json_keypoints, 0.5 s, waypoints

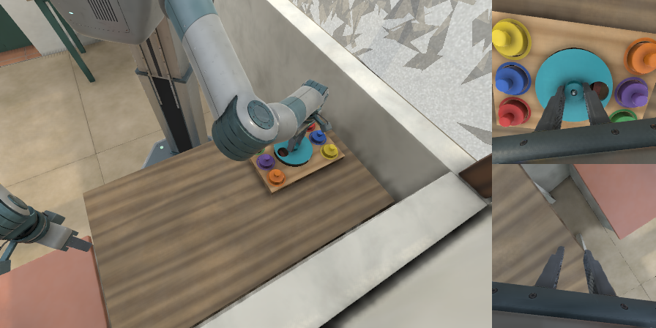R 657 73 99, 0 0 -100, -5 -100 0, 38. L 132 630 59, 0 0 -100, 84 -54 0, 34. Base. Camera 681 547 804, -49 -9 -87, -23 97 3
{"right": {"points": [656.5, 73.6, 219.2, 658.0, 102.5, 99.2, 655.1, 44.4, 99.3]}, "left": {"points": [132.1, 630.7, 179.3, 155.2, 615.8, 59.4, 109.6, 645.0, 59.3]}, "base": [0.0, 0.0, 0.000]}

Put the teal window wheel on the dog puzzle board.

{"right": {"points": [656.6, 73.4, 219.2, 658.1, 102.3, 99.1, 655.2, 44.2, 99.2]}, "left": {"points": [131.7, 631.0, 173.0, 152.8, 617.5, 53.1, 111.4, 644.1, 52.9]}}
